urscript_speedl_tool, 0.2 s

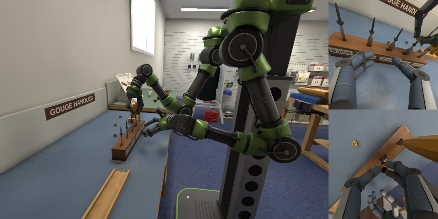R -154 264 843, 2 100 2, 71 -3 70, 8, tips 0 -13 145, 12 12 146, -12 12 146. L -83 307 721, -87 41 26, 17 -25 95, 39, tips 0 29 146, 12 -28 146, -12 -28 146. Base. Camera 1185, 1 28 96, 100 -4 0

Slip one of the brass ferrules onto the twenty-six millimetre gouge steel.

speedl(in_tool([0.002, 0.001, 0.022, 0.00, 0.00, 0.00]), a=5) # right
rq_move(255) # right
set_thumb([0.000, 0.000, 0.000]) # right
set_index([0.000, 0.000, 0.000]) # right
set_middle([0.000, 0.000, 0.000]) # right
speedl(in_tool([0.000, 0.000, 0.000, 0.00, 0.00, 0.00]), a=5) # left
rq_move(175) # left
set_thumb([0.000, 0.000, 0.000]) # left
set_index([0.000, 0.000, 0.000]) # left
set_middle([0.000, 0.000, 0.000]) # left
set_base([0.000, 0.000, 0.00])
